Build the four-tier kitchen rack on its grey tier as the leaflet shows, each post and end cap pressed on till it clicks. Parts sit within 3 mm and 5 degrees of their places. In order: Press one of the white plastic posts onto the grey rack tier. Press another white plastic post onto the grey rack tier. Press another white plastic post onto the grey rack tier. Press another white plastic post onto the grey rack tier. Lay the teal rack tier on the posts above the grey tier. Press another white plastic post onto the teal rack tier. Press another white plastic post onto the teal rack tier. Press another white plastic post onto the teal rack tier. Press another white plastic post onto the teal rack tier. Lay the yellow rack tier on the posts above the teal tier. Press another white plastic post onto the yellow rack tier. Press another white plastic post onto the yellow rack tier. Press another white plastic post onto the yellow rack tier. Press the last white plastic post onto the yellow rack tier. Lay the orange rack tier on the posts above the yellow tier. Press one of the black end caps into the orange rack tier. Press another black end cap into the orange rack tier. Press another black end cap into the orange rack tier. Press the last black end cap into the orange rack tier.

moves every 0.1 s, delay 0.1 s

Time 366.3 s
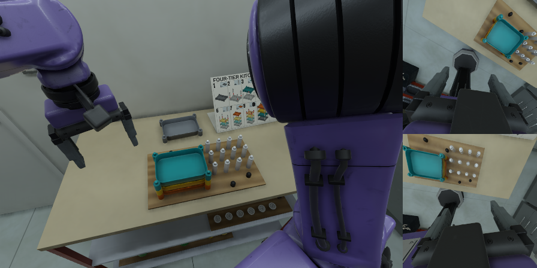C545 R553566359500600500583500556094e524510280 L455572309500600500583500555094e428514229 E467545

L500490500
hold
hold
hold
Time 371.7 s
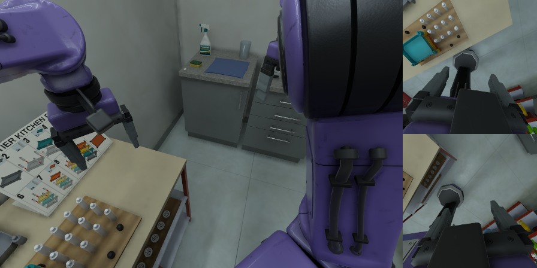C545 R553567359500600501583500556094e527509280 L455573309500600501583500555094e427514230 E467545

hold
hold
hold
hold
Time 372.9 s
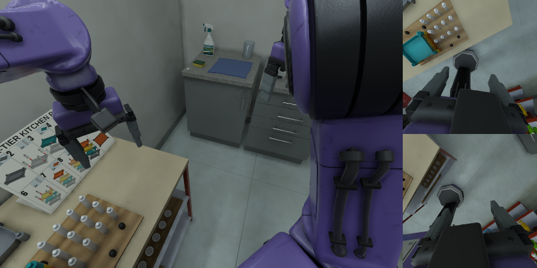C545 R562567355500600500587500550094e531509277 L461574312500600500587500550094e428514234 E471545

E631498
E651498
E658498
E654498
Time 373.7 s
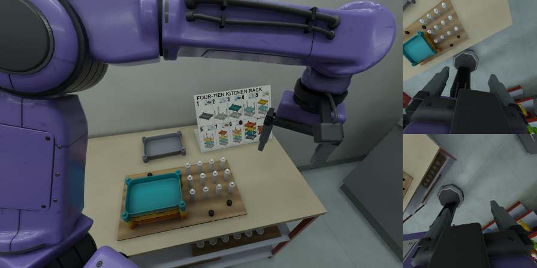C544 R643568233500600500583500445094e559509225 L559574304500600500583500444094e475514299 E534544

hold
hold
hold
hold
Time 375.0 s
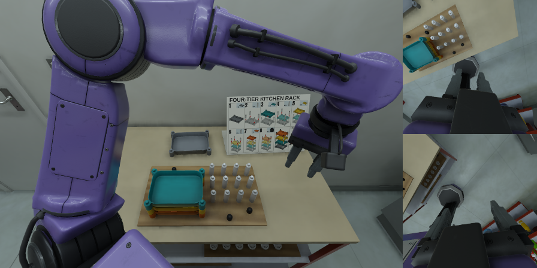C544 R643568225500600500580500440094e559509222 L559591316503600507585501447038e476516306 E538544

L486553549509490496500e497508514
L486553549510490496500e501509512
L486552549510489496500e504509511
L485553549509489496500
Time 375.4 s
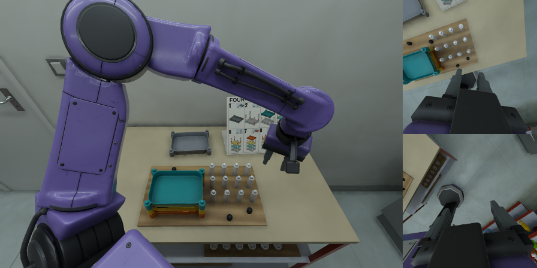C544 R643568225500600500580500440094e559509222 L554609332505598518590503458038e476520311 E538544

L485552549509489496500
L485553549509489496500
L486552549510489496500e520515508
L486552549510490496500
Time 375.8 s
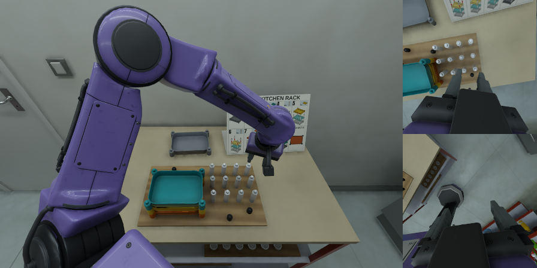C544 R643568225500600500580500440094e559509222 L549627348506596528595503470038e481524314 E538544

L486552549509490496500
L486552549508491496500
L486549547508492496500e526528510
L489540538506494497500e521525508
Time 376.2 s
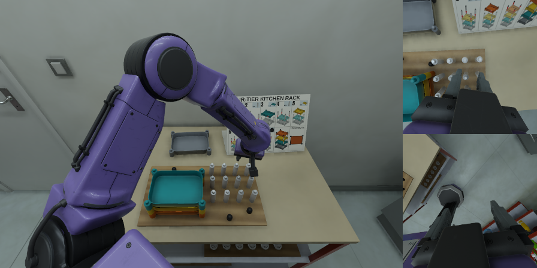C544 R643568225500600500580500440094e559509222 L544645365506592538598501481038e489532318 E538544

L492528527505496498500e515519506
L496515515e509511502
Le505505500
hold
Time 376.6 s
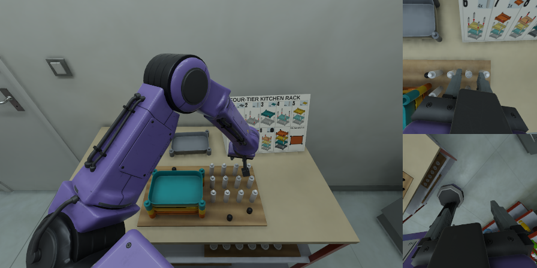C544 R643568225500600500580500440094e559509222 L542652372506591542599500484038e493538320 E538544

hold
hold
L501508501
L501516501
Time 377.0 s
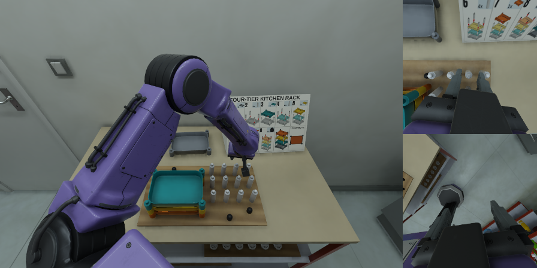C544 R643567225500600500580500440094e559509222 L542653372507591542599500484038e493538320 E538544

L501528501
L501535501
L501540500
L501539500e519528501
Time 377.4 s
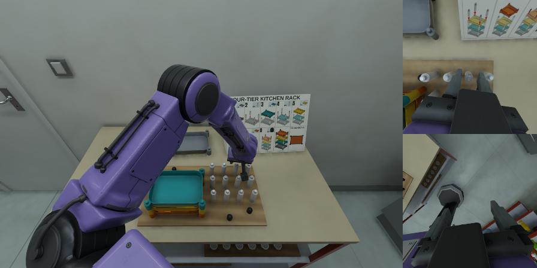C544 R643568225500600500580500440094e559509222 L542663372506591542599500484038e499545320 E538544

L501532500e514523501
L500523500e510518501
L500513500
hold
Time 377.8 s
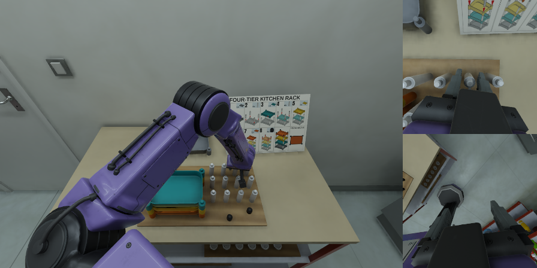C544 R643568224500600500580500440094e559509222 L542673372506591542599500484038e503552320 E538544

hold
L500500500500500499462
hold
hold
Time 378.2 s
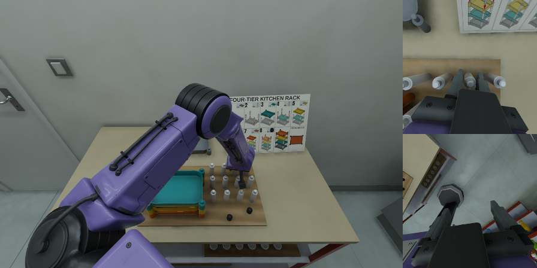C544 R643568225500600500580500440094e559509222 L542673372507591542599500484024e504552320 E538544

hold
hold
hold
L500493499
L499484500
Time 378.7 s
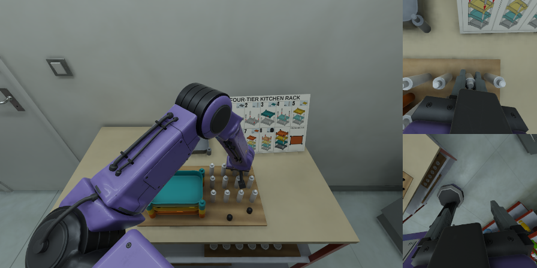C544 R643568225500600500580500440094e559509222 L542673372507591542599499484021e504552320 E538544

L498466502
L495452504
L487443510e461461506
L477442517e451464510
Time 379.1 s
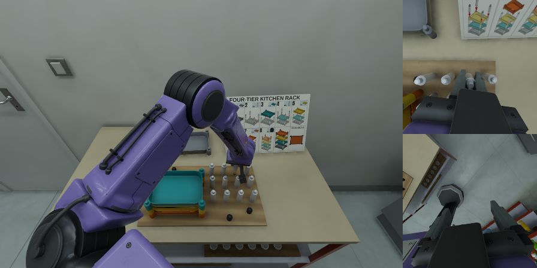C544 R643568225500600500580500440094e559509222 L541659373507590542599499484021e497542320 E538544

L465450527e445472514
L456462535e444481515
L449476541e447492517
L445488544e450501518
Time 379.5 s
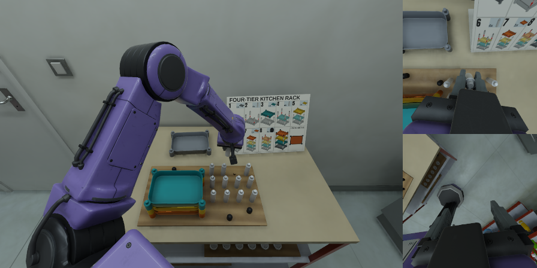C544 R643568225500600500580500440094e559509222 L525644385508591542599499484021e478534325 E538544

L445497545e453509519
L444503545e454515519
L444506545e455519518
L443508544e456522516
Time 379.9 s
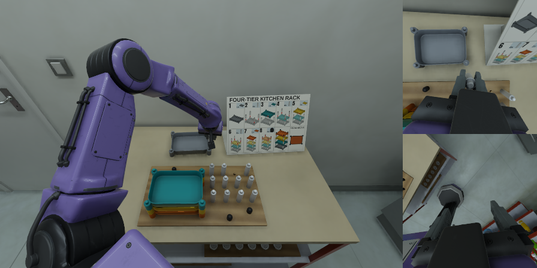C544 R643568225500600500580500440094e559509222 L506645401507591541599499484021e462538331 E538544

L444508544e458525514
L444507544e459528512
L445507544e462531510
L445508545e465534508
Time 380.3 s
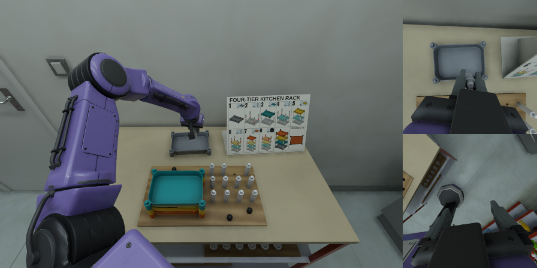C544 R643568224500600500580500440094e559509222 L490647413507591541599499484021e447547335 E538544

L445509545e472536508
L445510545e478538507
L446513543e486539507
L450516540e494541507
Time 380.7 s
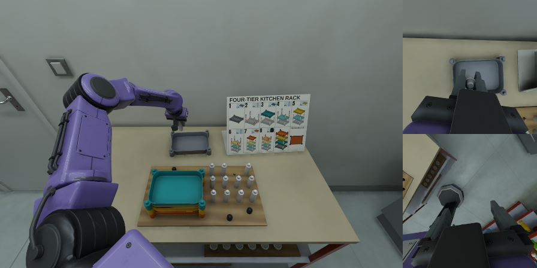C544 R643568224500600500580500440094e559509222 L471650428507591541599499484021e439560338 E538544

L463519529
L479521516
L494515506
L501508501
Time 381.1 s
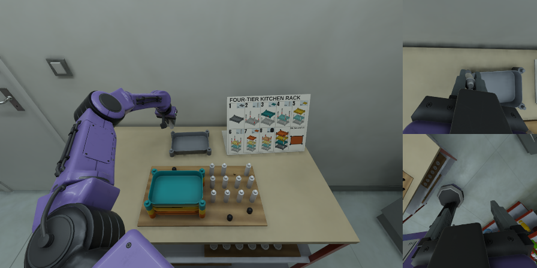C544 R643568224500600500580500440094e559509222 L461657436507591541599499484021e439570339 E538544

hold
L501500499
hold
L500501500
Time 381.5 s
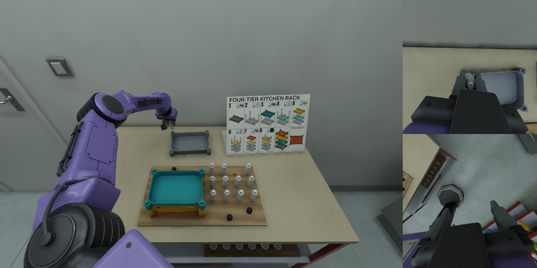C544 R643568225500600500580500440094e559509222 L461658436507591542599500484021e440570340 E538544

L501506501499500500500
L501512502498500500500
L501516502
L500517501
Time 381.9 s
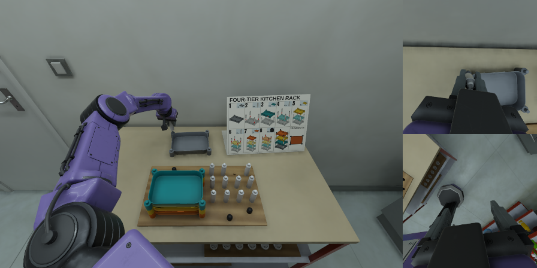C544 R643568225500600500580500440094e559509222 L461662436507591540599499484021e442574341 E538544

L500516501
L500515501
L500514502
L500512502
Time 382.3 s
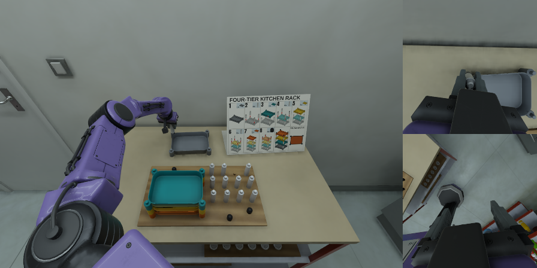C544 R643568225500600500580500440094e559509222 L461666437507591540599499484021e444578341 E538544

L500510501
L500510501
hold
hold
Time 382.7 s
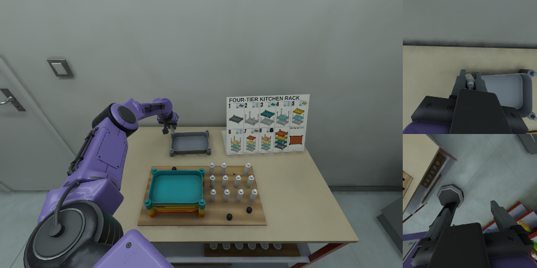C544 R643568225500600500580500440094e559509223 L461666438507591541599499485021e445579342 E538544

hold
L500503499
L500498498
L500497498
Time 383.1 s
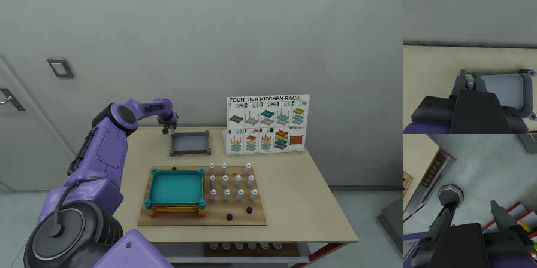C544 R643568225500600500580500440094e559509223 L461666437507591541599500485021e444578342 E538544

L500497498
hold
hold
hold
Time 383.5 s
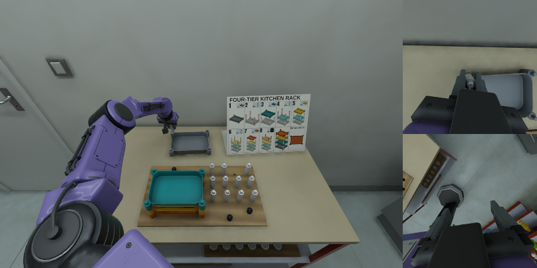C544 R643568225500600500580500440094e559509222 L461665437507591540599500484021e443577341 E538544

hold
hold
L500502500
L500502499
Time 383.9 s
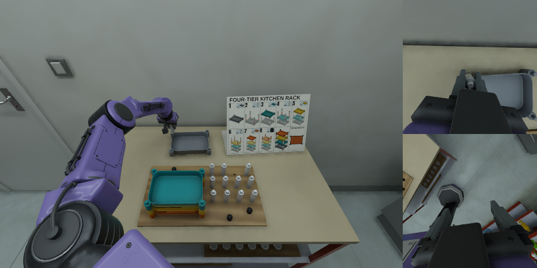C544 R643568224500600500580500440094e559509222 L461665436507591540599500484021e444577341 E538544

hold
L500500500499500500516
L500500500
hold
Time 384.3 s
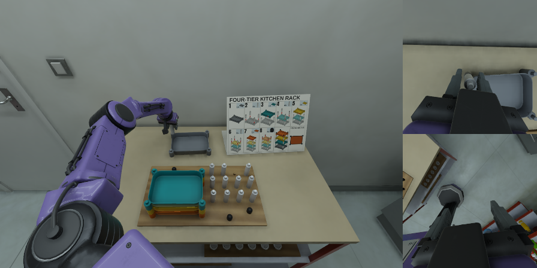C544 R643568225500600500580500440094e559509222 L461666437507592540599500484037e444577341 E538544

hold
L501498500
L500492499
L500481499
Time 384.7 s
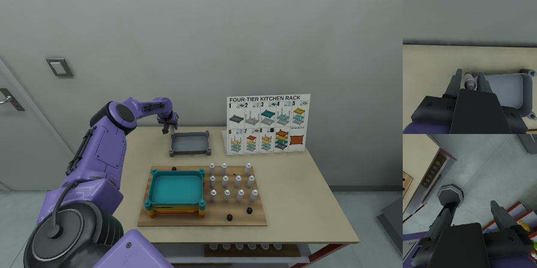C544 R643568224500600500580500440094e559509222 L461665436507592539599499484037e444577341 E538544

L500464500
L502449499
L510441493499500500500e484462492
L520443484497500501500e487462491
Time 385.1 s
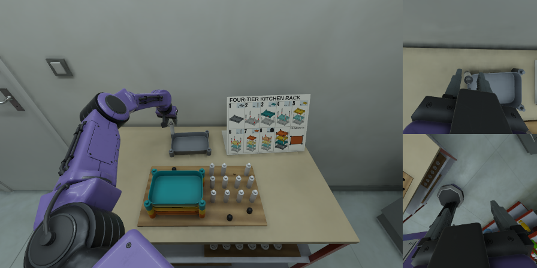C544 R643568224500600500580500440094e559509222 L462651436507592540599499484037e440567339 E538544

L534456474495500501500
L546471467493500502500
L554487462493500501500
L557498459492500502500
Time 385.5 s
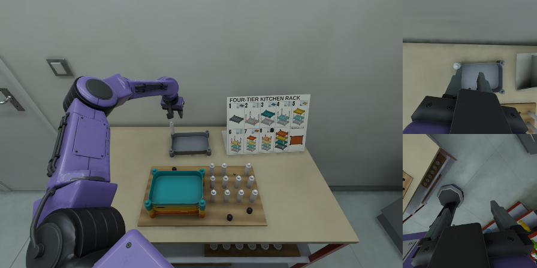C544 R643568225500600500580500440094e559509222 L478639425506594533599499485037e440556337 E538544

L558506458492500501500e524486500
L557510458492500502500e528490501
L557512459492500501500e530495502
L556513459492500502500e534496502
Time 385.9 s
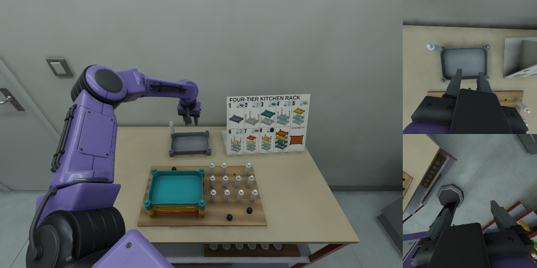C544 R643568225500600500580500440094e559509222 L497642411504597525599500485037e449551337 E538544

L557514459491500501500
L557513459491500501500
L557513459491501501500
L557513459492501501500
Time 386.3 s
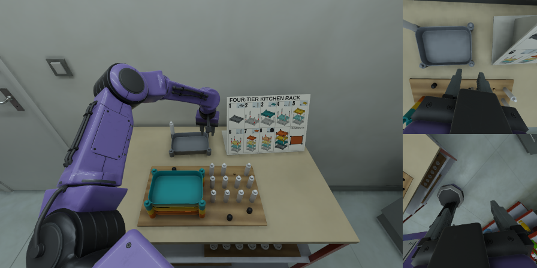C544 R643568225500600500580500440094e559509222 L517646398502599515599500484037e462551338 E538544

L556513459492501501500e539508497
L556513459493500501500e539511496
L556513459493500501500e539514495
L556513459493500501500
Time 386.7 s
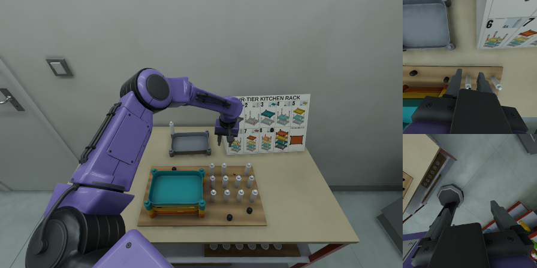C544 R643568225500600500580500440094e559509222 L534650386501600508599500484037e476554336 E538544

L555512460494500501500
L552512462495500501500
L543510470496500500500
L531507478
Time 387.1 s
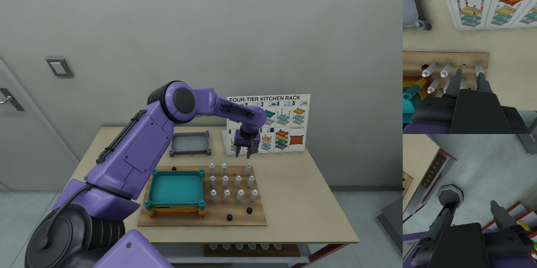C544 R643568225500600500580500440094e559509222 L551655373500600501599501484037e489560333 E538544

L517503489
hold
L501500499
hold
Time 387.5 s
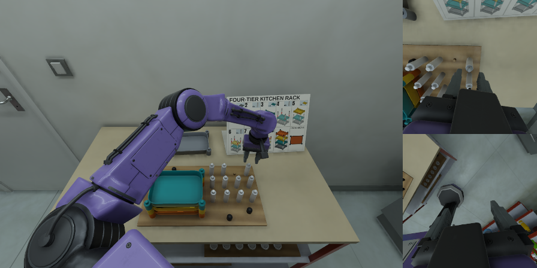C544 R643568225500600500580500440094e559509222 L556655370500600500599500484037e493561331 E538544

hold
L500506500
L499513501
L499525500
L498532500e505522502
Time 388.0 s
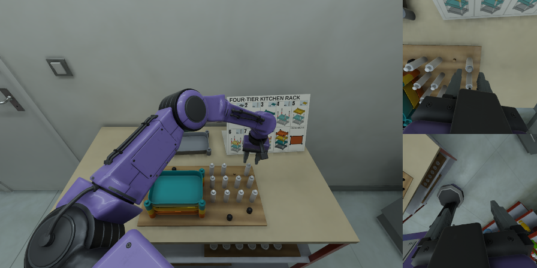C544 R643568225500600500580500440094e559509222 L556659370500600500599500484037e493563332 E538544

L499536500e504525501
L500534500e504525500
L500528500
L500520500
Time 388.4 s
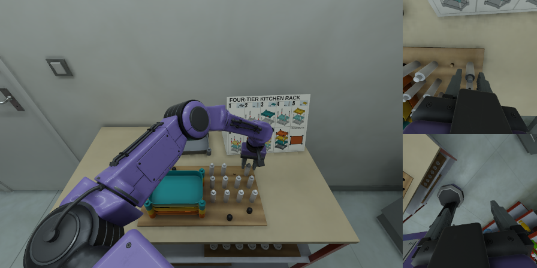C544 R643568224500600500580500440094e559509222 L555669370500600500599500484037e495572332 E538544

L500511500
L500505500
hold
L500500500500500500462
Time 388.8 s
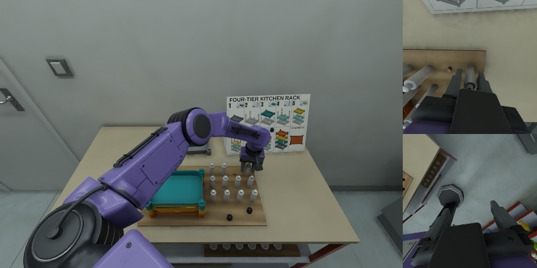C544 R643568225500600500580500440094e559509222 L555673370500600500599500484037e496574332 E538544

hold
hold
hold
hold
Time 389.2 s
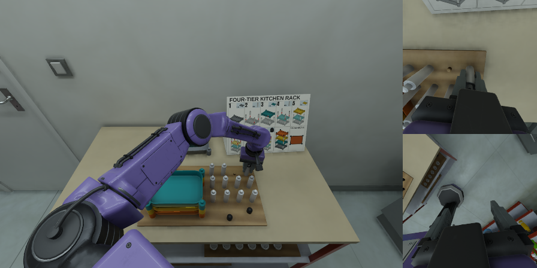C544 R643568225500600500580500440094e559509222 L555673370500600500599500484021e496574332 E538544

hold
L500492500
L499483500
L496466501
L490453502
L478446507
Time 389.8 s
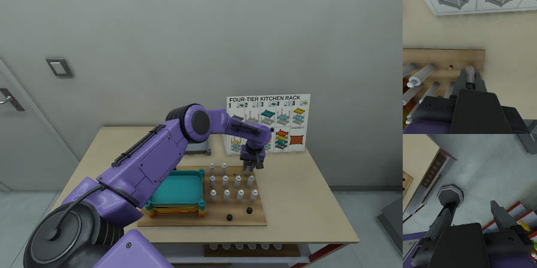C544 R643568224500600500580500440094e559509222 L555667370500600500599500484021e493566332 E538544

L463447512e461457509
L449458517e452463510
L439470520e447471510
L432484522e447480509
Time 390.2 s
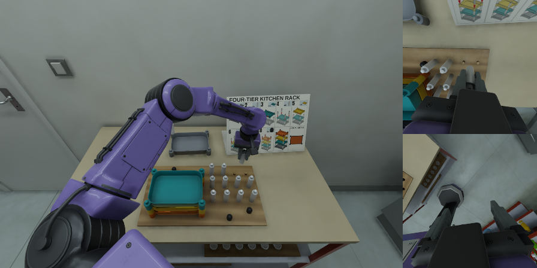C544 R643568225500600500580500440094e559509222 L543650375501600501599499484021e478553335 E538544

L430493523e447488507
L429499523e449494506
L430503523e450499504
L429504523e451501502
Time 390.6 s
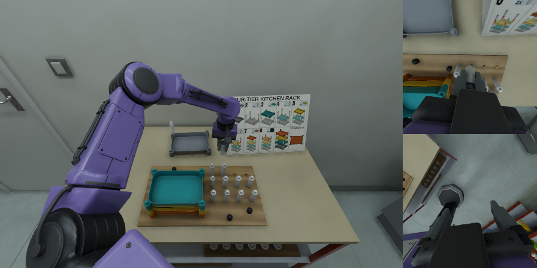C544 R643568224500600500580500440094e559509222 L520647382501600500599499484021e461549337 E538544

L429505524e453504500
L430505523e455507499
L430505523e456509497
L431506523e458512496
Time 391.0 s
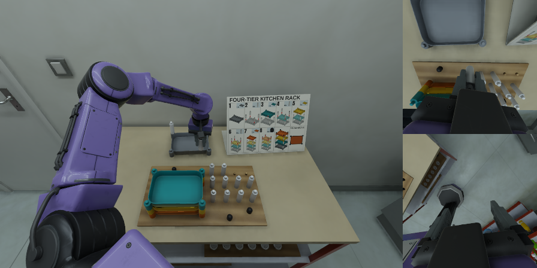C544 R643568224500600500580500440094e559509222 L496649390501600500599499484021e445551337 E538544

L431507523e462514495
L432510523e466516495
L437514521e472518496
L454519515
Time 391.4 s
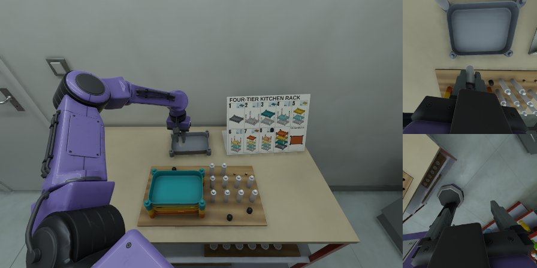C544 R643568225500600500580500440094e559509222 L472652397501600500599499484021e432557335 E538544

L474521508
L491515503
hold
hold
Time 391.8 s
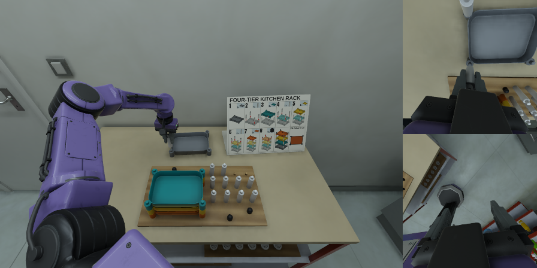C544 R643568224500600500580500440094e559509222 L463658400500600500599500484021e431560335 E538544

hold
hold
L500507499
L500513498
